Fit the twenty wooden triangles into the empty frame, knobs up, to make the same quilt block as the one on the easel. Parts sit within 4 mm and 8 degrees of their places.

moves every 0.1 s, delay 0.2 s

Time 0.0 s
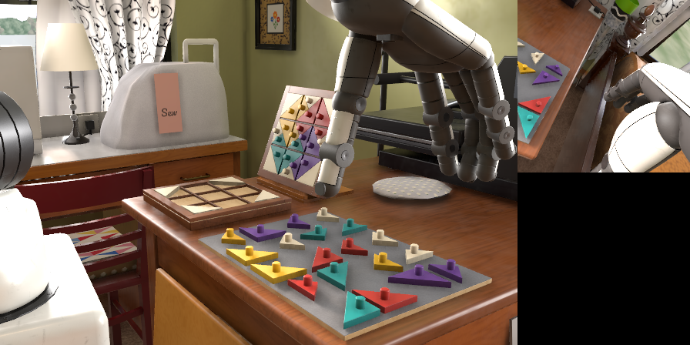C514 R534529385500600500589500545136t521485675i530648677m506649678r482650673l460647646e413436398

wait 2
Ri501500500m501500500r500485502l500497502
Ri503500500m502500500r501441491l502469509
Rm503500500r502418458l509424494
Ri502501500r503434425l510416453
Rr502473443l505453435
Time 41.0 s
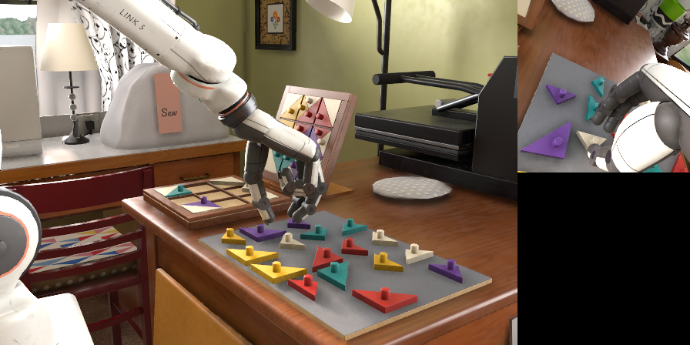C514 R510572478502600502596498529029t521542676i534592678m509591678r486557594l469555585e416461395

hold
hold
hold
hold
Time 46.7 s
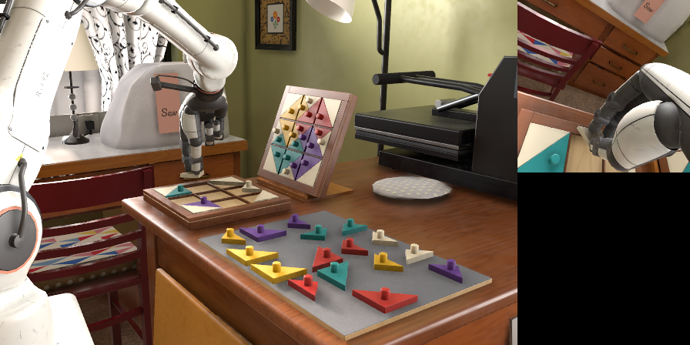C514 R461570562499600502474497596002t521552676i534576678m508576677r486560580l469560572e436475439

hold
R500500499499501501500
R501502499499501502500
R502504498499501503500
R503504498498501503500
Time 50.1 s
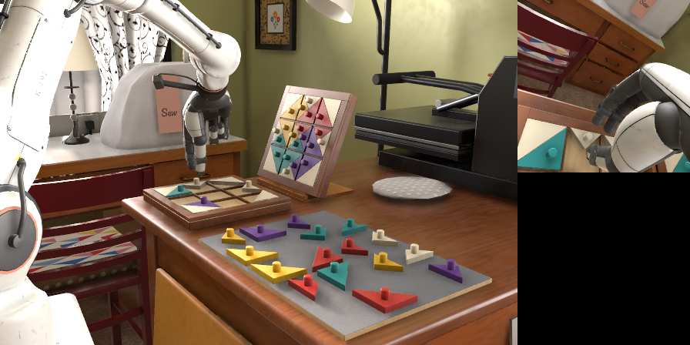C514 R466568559500600503477497597029t521541677i534591678m508591678r486558589l469556580e437473436

R542498458r500500503l500500502
R544500456499499500500l501500502
R544499456m501501500
R544500456499499500500r500500501l501499502
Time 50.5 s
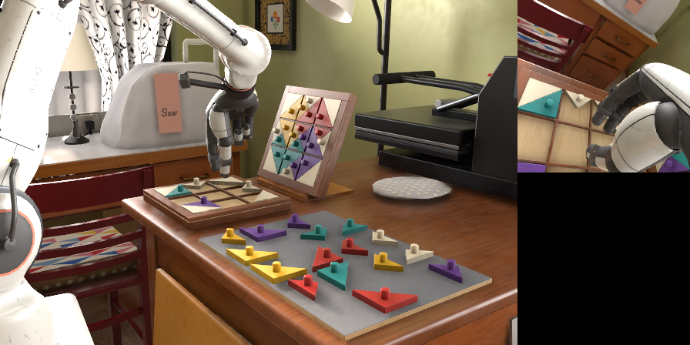C514 R484567542500600504475496597029t522541677i534591678m508591678r486557593l469556583e440470428

R544499456499499500500
R544500455499499500500
R544500456499499500500
R544500456
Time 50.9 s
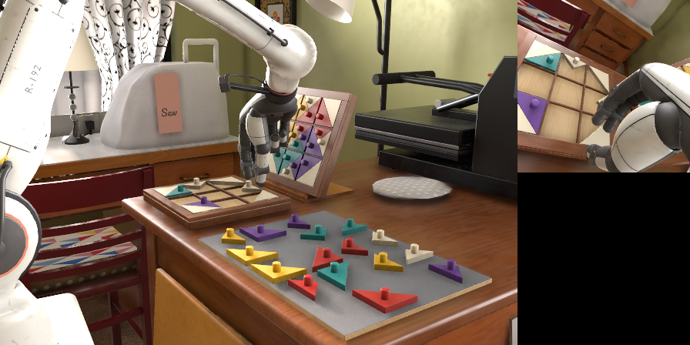C514 R503567523499600504474496596030t522541677i534591678m509592678r486557594l470555585e445470422

R545499455498499500500
R544499456
R544500456499499500500
R544500456
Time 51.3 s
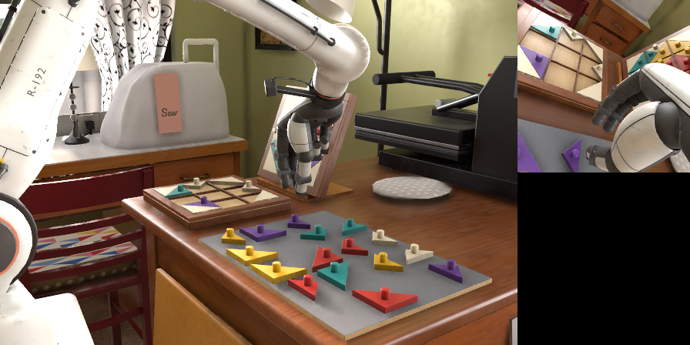C514 R522567504499600504473496596030t522541677i534591678m509592678r486557594l470555585e453472418

R545500455499499500500
R545502456
R545504456499499500500
R543506457
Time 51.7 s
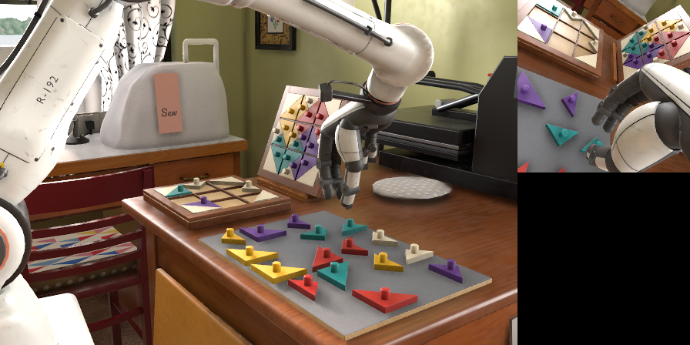C514 R542567485499600504471496596030t522541677i534591678m509592678r486557594l470555585e464477415

R541508459
R534510466499499499500
R526510474
R515507485
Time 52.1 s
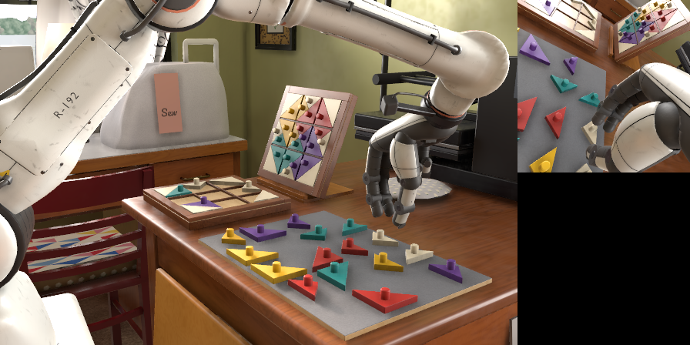C514 R559570468499600504470496595030t522541677i534591678m509592678r486557594l470555585e476485411

R507504492
R502501497499500500500
hold
hold
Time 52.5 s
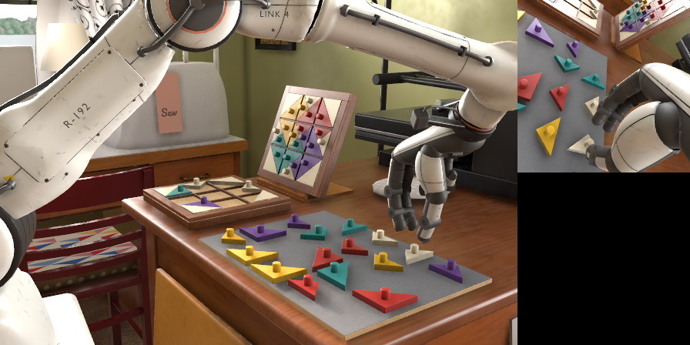C514 R564573463499600504470496595030t522541677i534591678m509592678r486557594l470555585e480488410

hold
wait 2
R499500500
hold
R499499500
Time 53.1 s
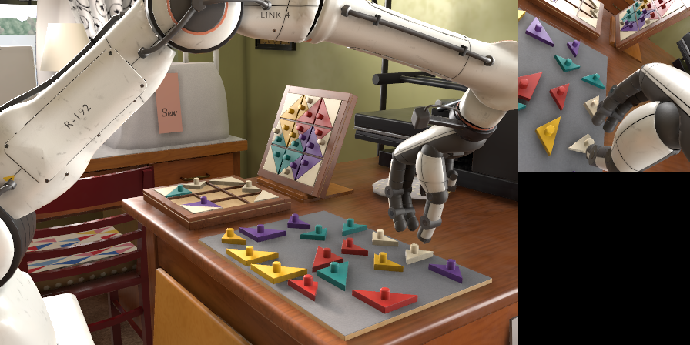C514 R564573464499600503470497595030t522541677i534591678m509592678r486557594l470555585e480488410

hold
hold
R499504497t500505500i500494500m500494500
R500509495
R500512495t500505500i500494500m500494500
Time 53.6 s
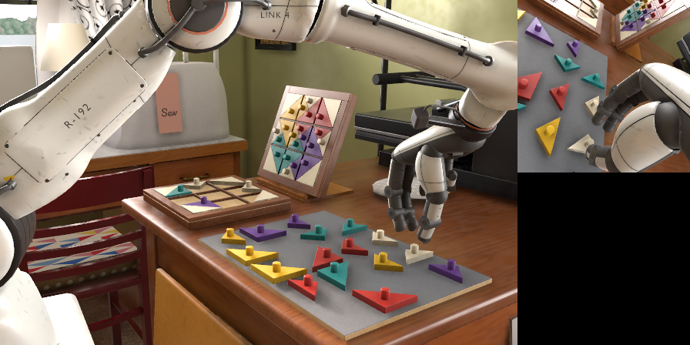C514 R563574463499600503470497595027t522542677i534590678m509590678r486557594l470555585e480488410

R499511497t500505500i500494500m500494500
R499509499i500494500m500494500
R499506499t499505500i500494500m500494500
R499503499t499505500i500494500m500494500
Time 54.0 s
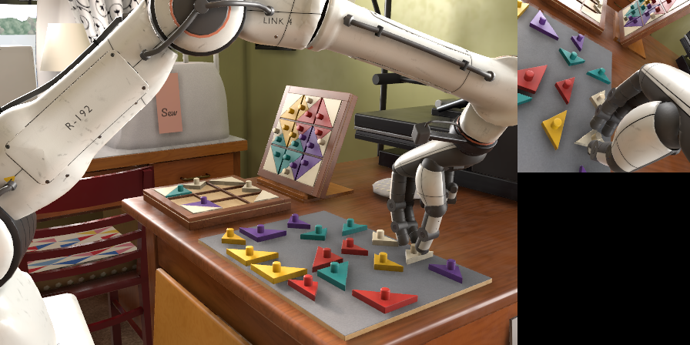C514 R564579462499600503470497595011t522549677i534581678m509582678r486557594l470555585e481489409

Rt500505500i500494500m500494500
R499500500t500501499i500498499m499498499
Rt501505498i499497498m499498498r500500498l500500499
Rt501509497i499497498m499496497r500500496l501500496
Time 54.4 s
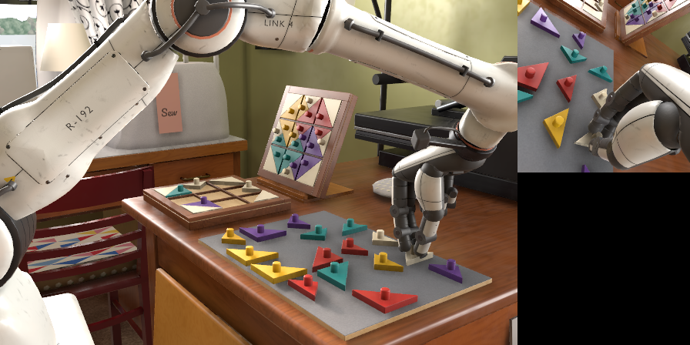C514 R564580462499600503470497595004t521552677i534576679m509577679r486557594l470555585e481490409

Rt501510497i499496498r500500496
Rt501506498i499497499m500498499r500500496l501501496
Rm500498499r500500496l501501496
R500498499r500500496
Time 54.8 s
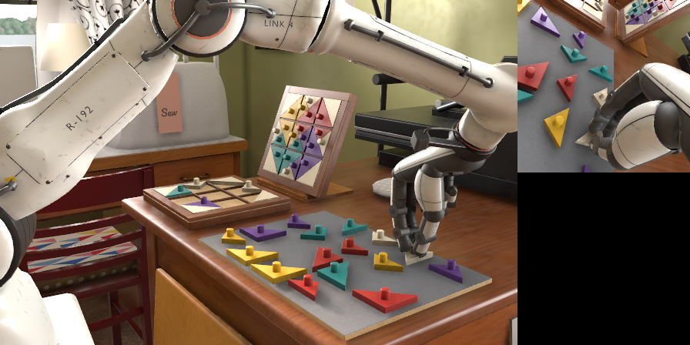C514 R564580462499600503470497595001t521554676i534576678m508576677r486557589l470556580e481490409

R500491499r500501496l500501497
R499482500r500501496l500501497
R495476502500502500500
R490476506500504500500r499501497l500501498
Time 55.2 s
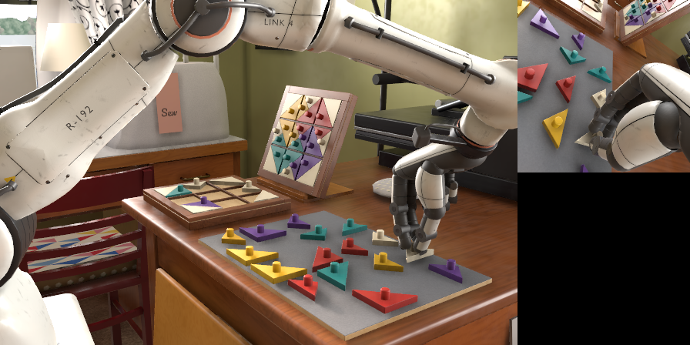C514 R564576462499600503470497595002t522554676i534577678m508576677r486558584l470557576e481489409

R478478513500509500500
R466482521499514499500t500506499i499496499m500497499r499502498l500501498
R455487527499518499500t500507498i499495498r500502498l500501498
R449493531500520500500t501508497
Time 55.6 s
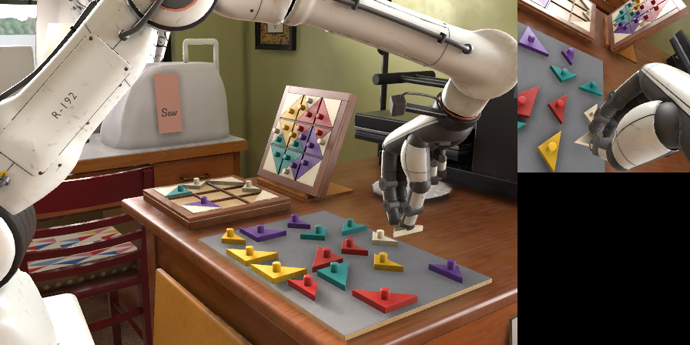C514 R555567468500600503483497598002t521553676i534577678m508576677r486559581l469558574e469479409

R448497531501521500500m500496498r500502499
R447499532501521499500t501509498i499495499
R448499531500521499500
R449499531500521500500
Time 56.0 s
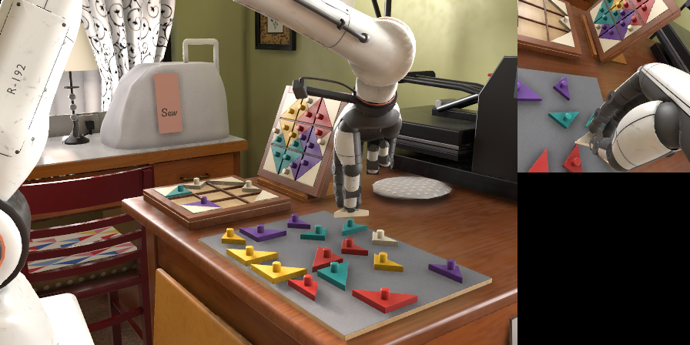C514 R533566482501600502515498599001t521554676i534576678m509576677r486561580l469559572e444466408

R454499527501519500500
R462499522501515499500
R467499520501513500500
R470499519500512500500
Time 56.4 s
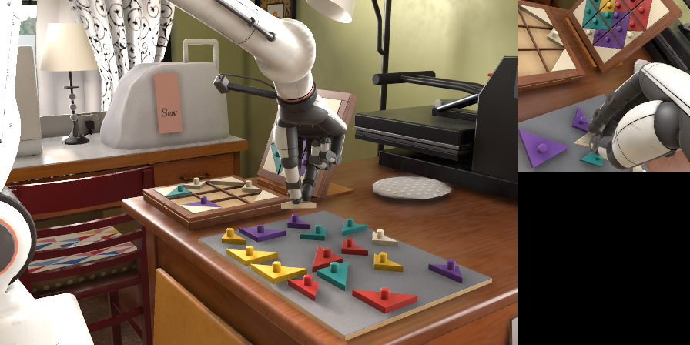C514 R514566494502600502542498591000t521554676i534576679m509576677r486561580l469559572e427462403

R474499516500511500500
R476499515500510500500
R476499514501510500500
R475499515501510501500
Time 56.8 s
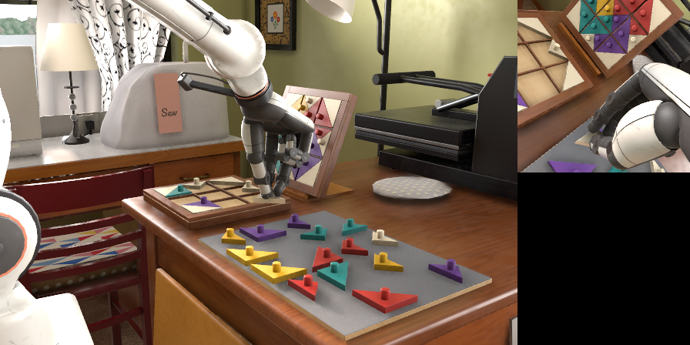C514 R502566501502600501557498582000t521554676i534576679m509576677r486561580l469559572e421462400

R475499515500510501500
R476499515500510500500
R476499514500511500500
R474500516500512500500
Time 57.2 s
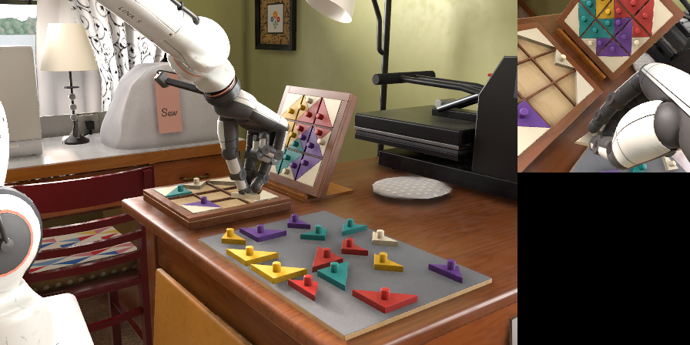C514 R491566509502600501568498573000t521554676i534576679m509576677r486561580l469559572e419461399

R469501520500513500500
R465501522500515500500
R460501525500517500500
R456503528500519500500
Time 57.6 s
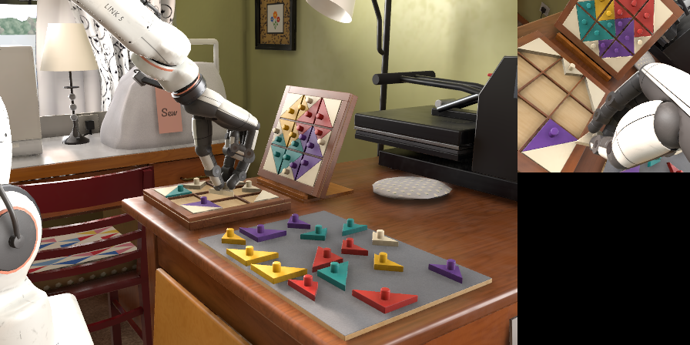C514 R477566517503600501582497558000t521554676i534576679m509576677r486561580l469559572e420462403

R458505527500518500500
R465506522500514501500
R476505514500510501500
R488504507500505501500
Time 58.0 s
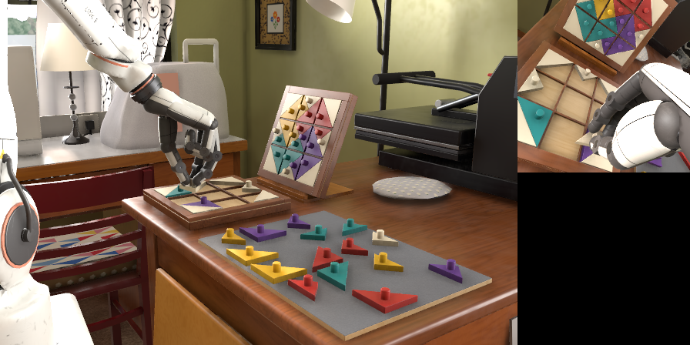C514 R460568528503600501594497535000t521554676i534576679m509576677r486561580l469559572e420464416

R496502502
hold
hold
hold
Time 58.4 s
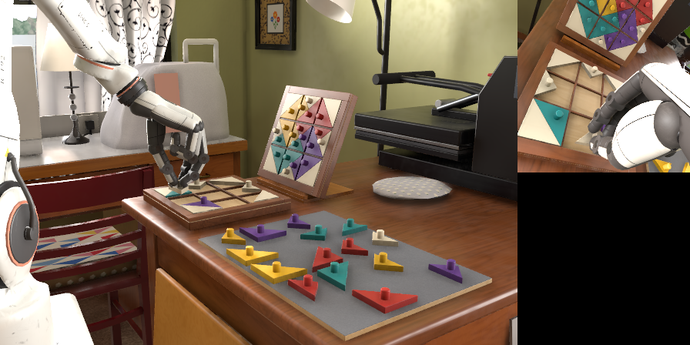C514 R456569530503600500595497531000t521554676i534576679m509576677r486561580l469559572e419465420

hold
hold
R501500498500501500500
hold
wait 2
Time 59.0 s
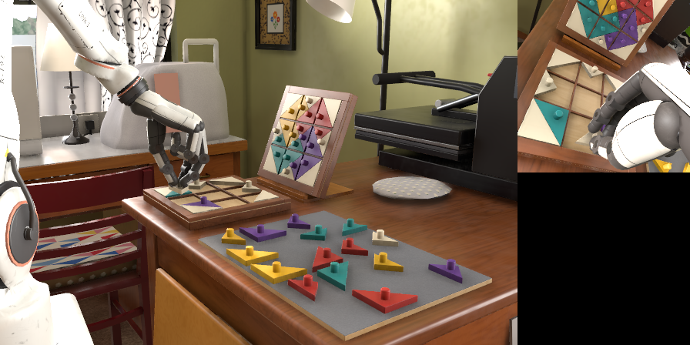C514 R457569530503600500595497530000t521554676i534576679m509576677r486561580l469559572e419465420

R500500500
R499502501499500499500
R498504502
R497505502499499498500
R498504502499499498500
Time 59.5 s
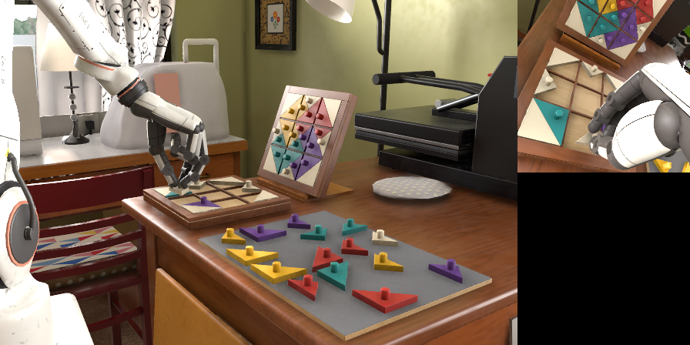C514 R456571531503600499595497530000t521554676i534576679m509576677r486561580l469559572e419465421

R498503502499500498500
R499504502499500499500
R499505500
R500505499499500500500
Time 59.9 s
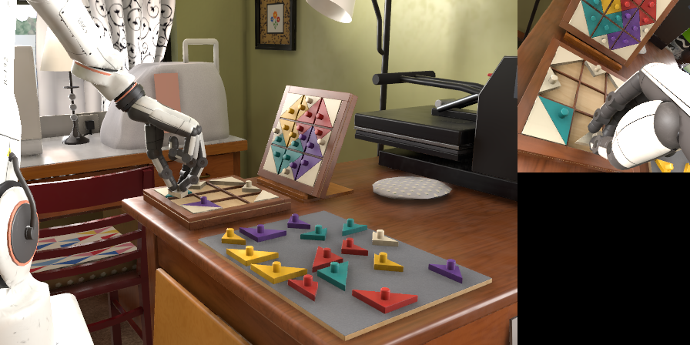C514 R456573532506600497595495531000t521554676i534576679m509576677r486561580l469559572e419466424

R500504499
R500504499
R498503499
R496501500
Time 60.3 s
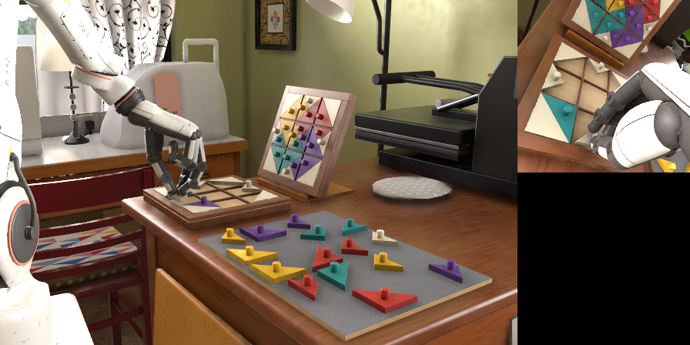C514 R455575532506600496595495531000t521554676i534576679m509576677r486561580l469559572e419466426

R496501500501500500500
R499502498504500502500
R501502496505500504500
R501502496505500503500t501508497i498493497m500495498
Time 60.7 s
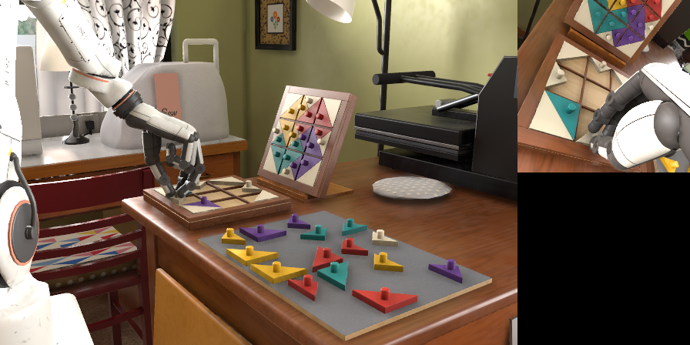C514 R454576532505600499595495530000t521555676i534576679m509576678r486561580l469559572e418466425

R501502497503500502500
hold
hold
R500500499i498494498
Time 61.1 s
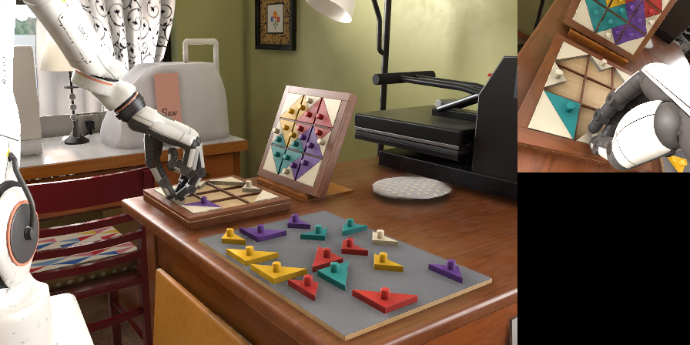C514 R454577531502600503595497530000t521554676i534576678m509575677r486561580l469559572e419465422

R500499499t501505498i499499499m500500499r500499502l501499502
Rt500495500i500509501m500509500r500497508l501499505
R500498499t500488501i500512501m500512500r500498508l501497510
Rt500487501i500513500m500515501r500499505l500498506
R501496499i499509500m500509501r500500503
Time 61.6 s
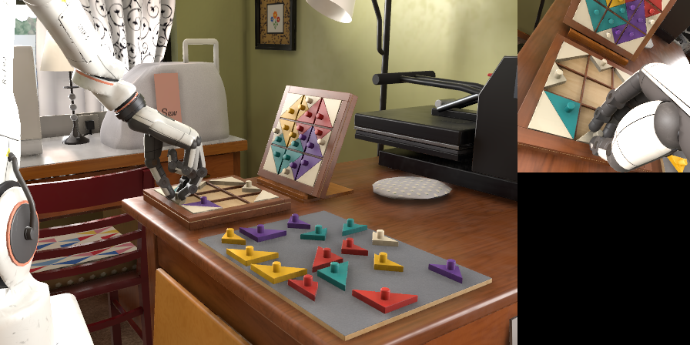C514 R454577531502600503595497530013t521549676i534583679m509583677r486559587l470557578e419465422

R501490499i500504499r500500503l500500503
R500484499
R502482496r500500503
R505483490m500499500r500499502l501500501
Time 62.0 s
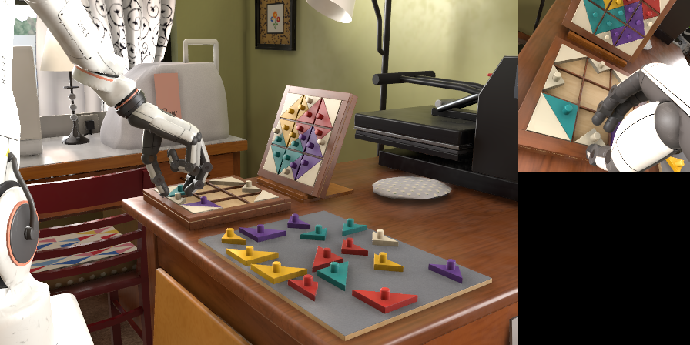C514 R455573531502600503595497530029t522541676i534591678m509592678r486559591l469556583e419465420

R513486479499500500500
R521491467498500499500r500499501
R527496458498501499500r500499501
R530498452
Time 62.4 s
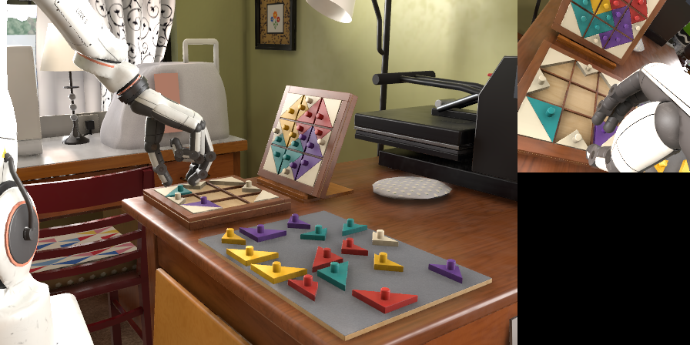C514 R460567523502600502595497531029t522541676i534591678m509591678r486558593l470556584e419463411

R531501451
R531503450
R530507451
R529509452
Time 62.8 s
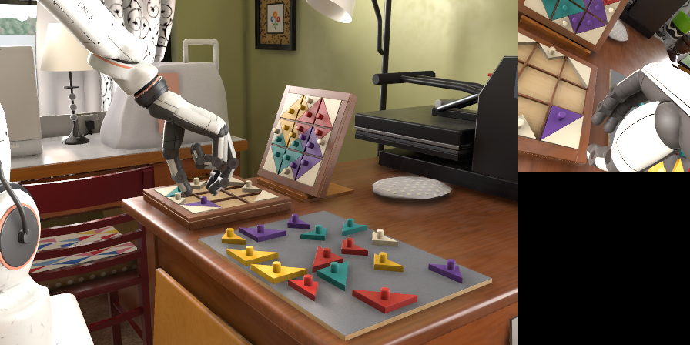C514 R473567502502600502595497530029t522541676i534592678m509591678r486557594l470556584e417461395

R525509460
R519508470
R512507482
R505505491
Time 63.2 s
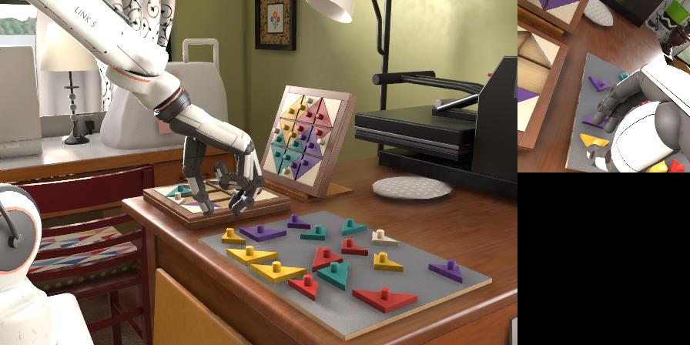C514 R484571485502600502595497530029t522541676i534592678m509591678r486557594l470556584e412462385

R502502496
hold
hold
hold
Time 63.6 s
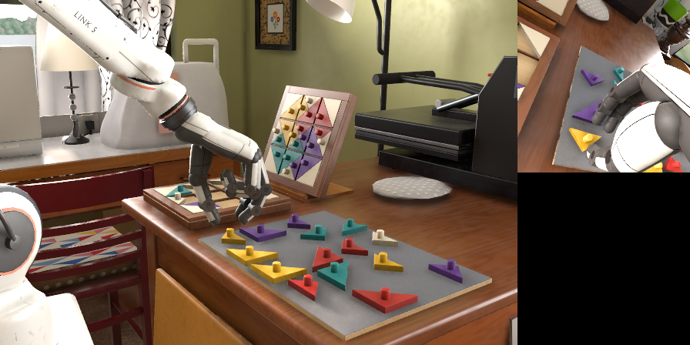C514 R486573482503600501595497530029t522541676i534592678m509591678r486557594l470556584e412462385

hold
R499504502t500502500i500499500m500497500
R498510503t500504500i500496500m500495500
R499513503t500504500m500495500
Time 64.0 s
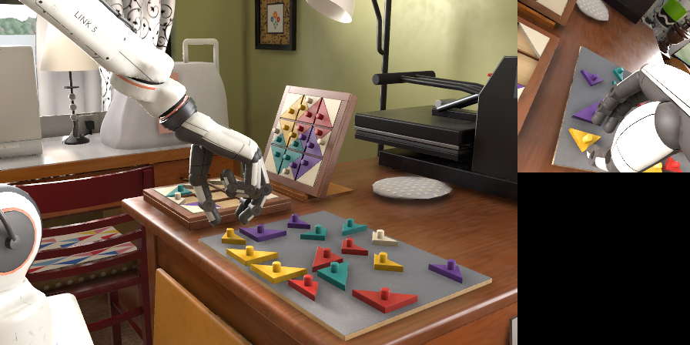C514 R485574483503600501595497530028t522541676i534591678m509590678r486557594l470556584e412462386

R500512502t500504500i500496500m500495500
R500509500t500504500i500496500m500495500
R499506499t499504500i500496500m500495500
R500503499t499504500i500496500m500495500
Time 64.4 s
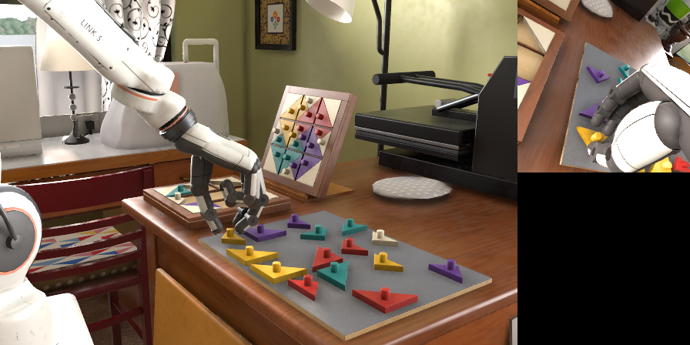C514 R485579484503600501595497530017t522547676i534586678m509583678r486557594l470556584e414462389

Rt500504500i500496500m500495500
Rt500504500i500496500m500495500
Rt500504500i500496500m500501500
Rt500499500i500496500
